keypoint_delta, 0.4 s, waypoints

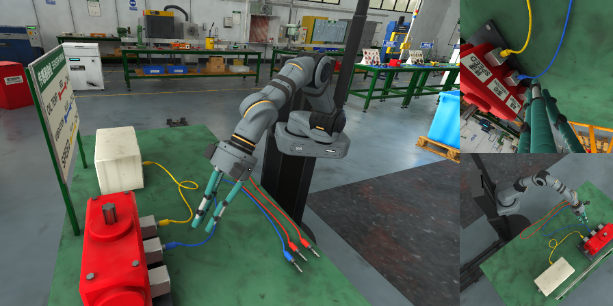R -43 430 468, -41 84 -36, 61 54 58, 26. Base. Camera 539, 3 45 89, 100 -6 0

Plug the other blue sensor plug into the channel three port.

R543500534560500459533500478 B500500500
